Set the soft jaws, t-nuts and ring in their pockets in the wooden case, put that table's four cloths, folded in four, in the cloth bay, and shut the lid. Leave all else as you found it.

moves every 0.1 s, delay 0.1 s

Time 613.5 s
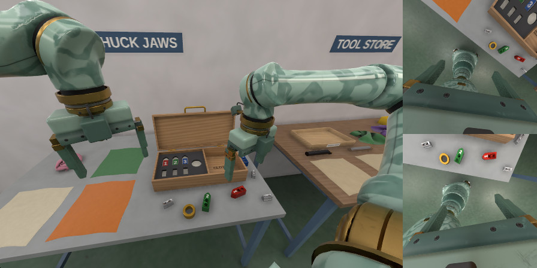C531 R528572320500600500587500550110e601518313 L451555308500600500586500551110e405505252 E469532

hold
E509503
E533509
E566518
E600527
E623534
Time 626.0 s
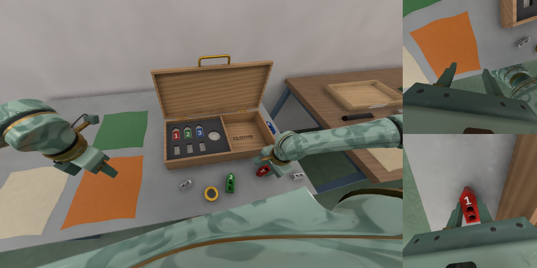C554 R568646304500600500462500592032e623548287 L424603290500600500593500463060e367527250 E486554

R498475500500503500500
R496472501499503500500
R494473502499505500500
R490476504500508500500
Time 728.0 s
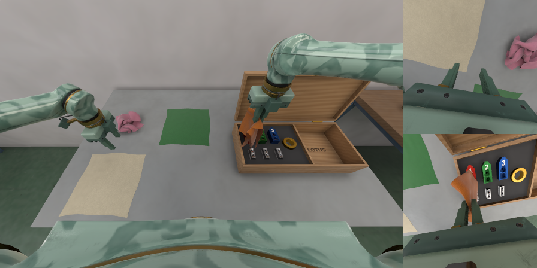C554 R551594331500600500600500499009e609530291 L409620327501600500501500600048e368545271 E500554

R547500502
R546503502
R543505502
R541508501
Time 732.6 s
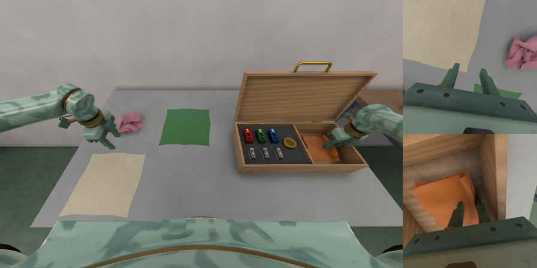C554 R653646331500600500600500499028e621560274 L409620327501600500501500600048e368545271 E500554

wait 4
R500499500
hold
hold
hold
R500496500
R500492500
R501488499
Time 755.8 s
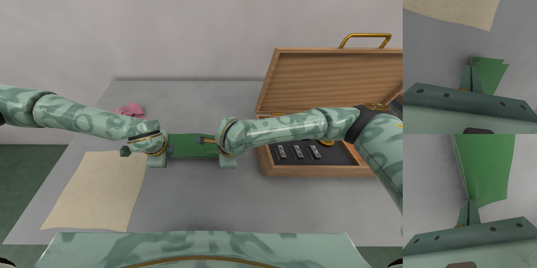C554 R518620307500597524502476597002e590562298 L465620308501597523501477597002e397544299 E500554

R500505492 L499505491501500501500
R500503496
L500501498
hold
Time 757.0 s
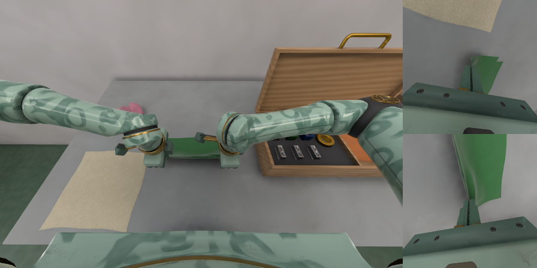C554 R517613306500598518502482598002e590556300 L465614307501599517501483599002e396540299 E500554

R501476502493500500500 L500476502494500500500
R501476502494500500500e501485502 L500476502494500501500
R500476501495500499500 L499476502495500501500
R500476501496500499500 L499476501496500500500
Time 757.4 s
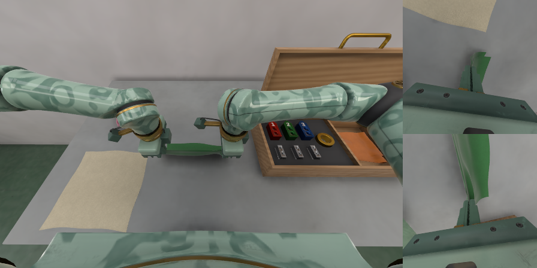C554 R517602307500600507502493600002e590547301 L465602308500600508501492600002e395533298 E500554

R501477501496500499500 L499477500496500500500
R501479500496500500500 L500479500496500500500
R501481500497500500500 L500481501496500501500
R501485500498500500500 L499484501497500501500
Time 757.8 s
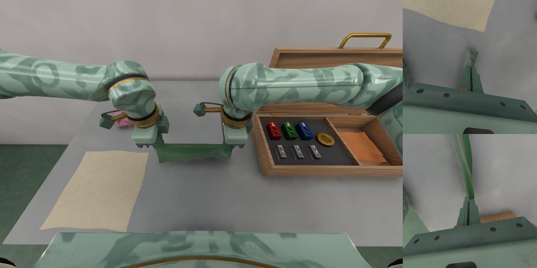C554 R518593307500600502501498600002e590540302 L465593308501600502502498600002e394528297 E500554

R500488500498500499500 L499487500
R500492500 L499492500499500500500
R501497500
R501500500500500500500
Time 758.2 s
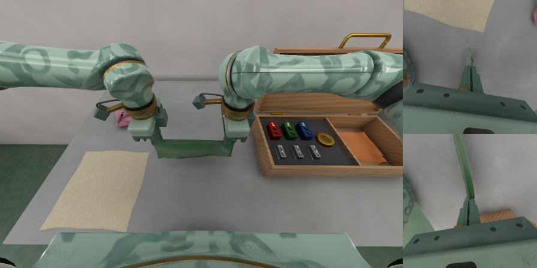C554 R517590307500600500501500600002e590537302 L465590308501600500502500600002e394526297 E500554

hold
hold
hold
hold
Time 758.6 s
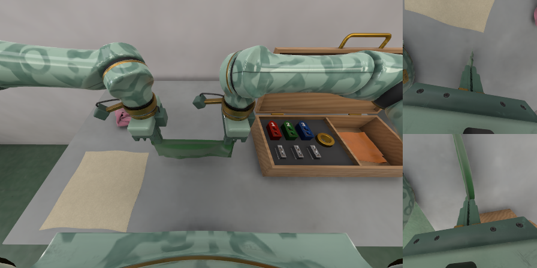C554 R518590307500600500501500600002e590537302 L465590308501600500502500600002e394526297 E500554

hold
hold
hold
hold
hold
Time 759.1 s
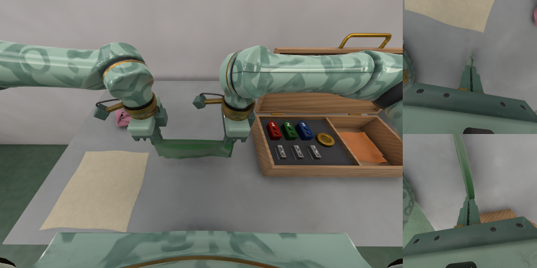C554 R518590307500600500501500600002e590537302 L465590308501600500502500600002e394526297 E500554

L500501500
R501503503 L500504502
R501507506 L499507505
R501510509 L499509509
R501510511 L499511511500500501500
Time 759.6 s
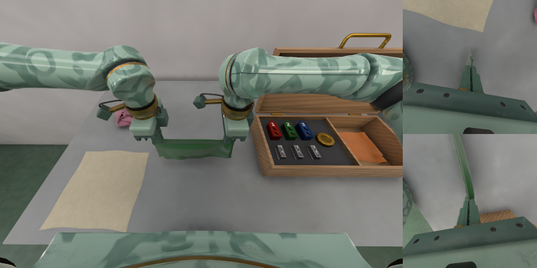C554 R518592309500600500501500600002e590539302 L465592310501600500502500600002e395528297 E500554

R501511514 L500512514
R501511517 L500511517
R501511519500501500500 L499510519
R500510521e497514500 L499510520
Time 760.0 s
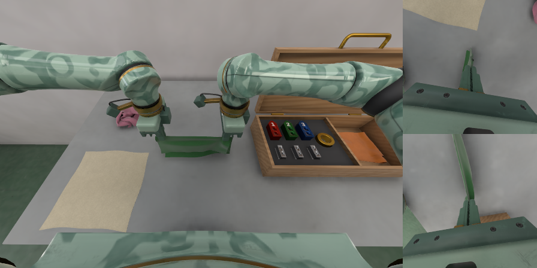C554 R518596316500600500502500600002e589543302 L465596317500600500502500600002e397530299 E500554

R500510521 L499511521
R501510522 L500511522
R501511521500500500500 L500512521500500500500
R501513521499500500500 L500513521498500500500
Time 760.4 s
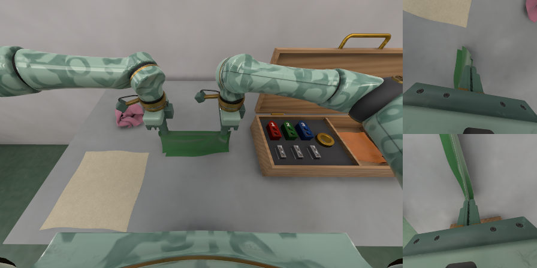C554 R518601325500600499502501600002e587548303 L465601326500600499502501600002e400532301 E500554

R500514520498500500500 L500514520497500500500
R500515521497500500500 L499515520497500501500
R500516520496500500500 L499516520497500501500
R501516519497500499500 L500516519497500500500
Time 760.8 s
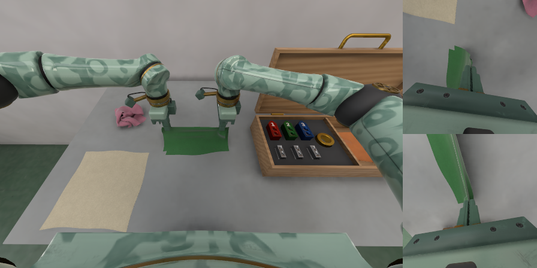C554 R518606333499600495502505600002e584551303 L465606333499600495502505600002e403535303 E500554

R501516518497500499500 L500516518497500500500
R501516518497500500500 L500516517496500500500
R500516517496500500500 L500516517496500500500
R500516517496500500500 L500517516496500500500
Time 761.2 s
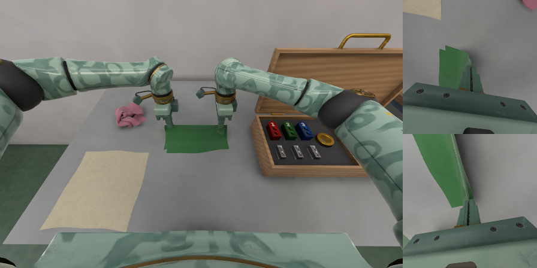C554 R518614341500599488502512599002e576556304 L466614342500599487501513599002e411540306 E500554

R500515516496500500500 L499516514496500500500
R500515514496500500500 L499515513496500501500
R501513513497500499500 L500512513497500501500
R501510511498500499500 L500510511498500500500
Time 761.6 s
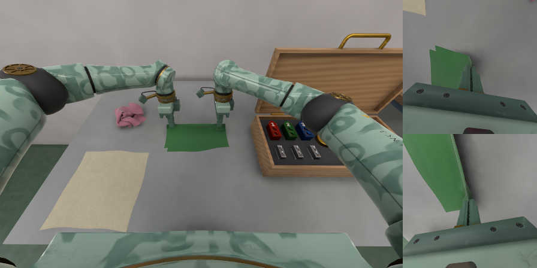C554 R518620347499598481502519598002e568559305 L466620348499598481501519598002e419544308 E500554

R500507509499500500500 L500507508499500500500
R500506507499500500500 L500505506499500500500
hold
L500500501
